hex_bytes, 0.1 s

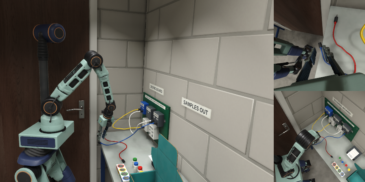R -236 635 1494, -26 93 26, 72 1 70, 29. Base. Camera 700, 1 19 98, 100 -4 0

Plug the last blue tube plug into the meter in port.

80480B8338067F3802C97800800800
